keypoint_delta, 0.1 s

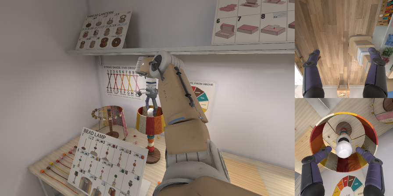R 23 305 639, 1 100 0, -43 0 90, 64, tips 0 -41 146, 0 40 146. L -520 299 -281, 0 100 0, 36 0 93, 126, tips 0 75 146, 0 -74 147. Base. Head -69 19. Camera 650, 0 33 95, 100 0 0

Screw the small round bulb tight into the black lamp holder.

R493492496517500506511499512t500499500i500500500 L500500500 B500500500 E500501
